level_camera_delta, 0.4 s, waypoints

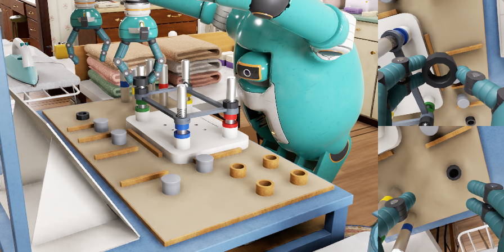R -300 305 1396, 1 100 0, -98 0 -19, 60, tips 0 -39 145, 12 38 147, -12 38 146. L -118 289 1105, 1 100 0, -97 1 -23, 33, tips 0 25 145, 12 -25 146, -12 -25 146. Base. Camera 516, 0 35 94, 100 0 0

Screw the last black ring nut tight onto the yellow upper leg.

R464579514500436501500t500500500i500501500m500500500 L520461502500421499485t500485495i500512497m500513497 B500500500
